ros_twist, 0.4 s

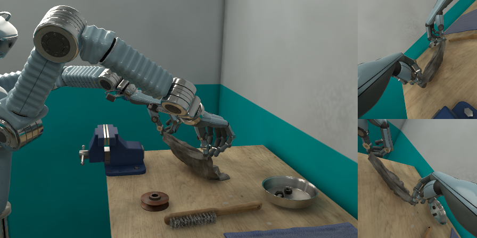R 414 -567 127, 1 0 -100, 99 -10 1, 0, tips 16 81 126, 24 92 127, 6 92 127, -11 90 123, -28 93 106. L 492 -369 126, 5 -9 -99, -48 87 -11, 0, tips 15 -80 126, 25 -92 127, 6 -94 127, -11 -90 122, -28 -93 106. Camera -475 -1027 500, 81 51 -27, 54 -84 3

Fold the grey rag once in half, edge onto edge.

right_twist: {linear: {x: -0.038, y: -0.067, z: 0.149}, angular: {x: 0.00, y: 0.00, z: 0.47}}
right_gripper: {position: 0.000}
right_thumb: {thumb_x: 0.000, thumb_y: 0.000, thumb_z: 0.000}
right_index: {index_x: 0.000, index_y: 0.000, index_z: 0.000}
right_middle: {middle_x: 0.000, middle_y: 0.000, middle_z: 0.000}
right_ring: {ring_x: 0.000, ring_y: 0.000, ring_z: 0.000}
right_little: {little_x: 0.000, little_y: 0.000, little_z: 0.000}
left_twist: {linear: {x: -0.127, y: -0.039, z: 0.150}, angular: {x: -0.20, y: -0.12, z: 0.03}}
left_gripper: {position: 0.000}
left_thumb: {thumb_x: 0.000, thumb_y: 0.000, thumb_z: 0.000}
left_index: {index_x: 0.000, index_y: 0.000, index_z: 0.000}
left_middle: {middle_x: 0.000, middle_y: 0.000, middle_z: 0.000}
left_ring: {ring_x: 0.000, ring_y: 0.000, ring_z: 0.000}
left_little: {little_x: 0.000, little_y: 0.000, little_z: 0.000}
